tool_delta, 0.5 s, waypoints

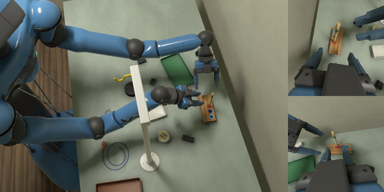R 177 1271 606, 77 60 19, 23 0 -97, 38. L 223 1305 694, 6 79 -61, -99 0 -10, 84. Base. Camera 1410, -5 90 44, 100 6 0

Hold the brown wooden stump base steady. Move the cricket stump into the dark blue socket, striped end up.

R486500511 L489500514500500500500 B500500500
